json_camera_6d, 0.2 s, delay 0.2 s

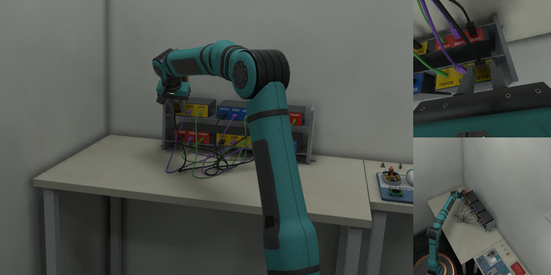R -106 -108 1970, 10 61 78, -98 -9 20, 29. Camera 565, 4 -97 -25
{"arm": {"position": [-0.106, -0.108, 1.970], "rotation": [-0.196, 0.785, -0.587, -0.975, -0.094, 0.201], "gripper": 0.029}}

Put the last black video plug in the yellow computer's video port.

{"arm": {"position": [-0.113, -0.123, 1.887], "rotation": [-0.195, 0.790, -0.581, -0.975, -0.093, 0.201], "gripper": 0.029}}
